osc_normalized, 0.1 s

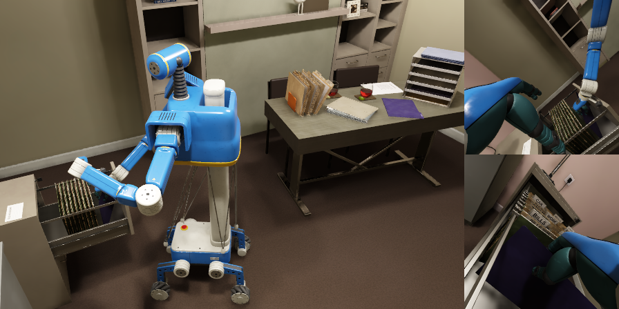R 568 -4 218, 15 -5 -99, 98 14 14, 0, tips 16 38 123, 22 52 125, 5 53 125. L 468 271 612, 18 -33 -93, -45 81 -37, 96, tips 15 12 123, 21 -106 124, 4 -106 125. Base. Camera -279 1597 1629, 5 -83 -56, -100 -5 -1

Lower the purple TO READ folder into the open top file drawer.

[-0.003, 0.000, -0.034, 0.001, -0.002, -0.005, 1.00, 0.000, 0.000, 0.000, 0.000, 0.000, 0.000, 0.000, 0.000, 0.000, 0.000, 0.000, 0.000, 0.000, 0.000, 0.000, -1.00, 0.000, 0.000, 0.000, 0.000, 0.000, 0.000, 0.000, 0.000, 0.000, 0.000, 0.000, 0.000]
